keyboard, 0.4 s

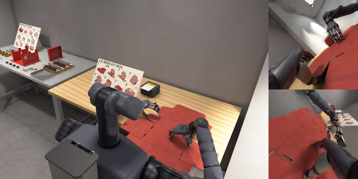R 286 874 932, 14 97 19, -82 0 57, 96, tips 15 -12 123, 21 104 125, 4 106 125, -12 107 122, -28 104 102. L 146 852 1162, 72 69 -1, -68 71 21, 72, tips 14 -4 124, 21 -90 125, 4 -91 125, -12 -91 122, -27 -89 109. Base. Camera 1696, 1 50 87, 100 -2 0

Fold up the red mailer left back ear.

R> f13 L> z3
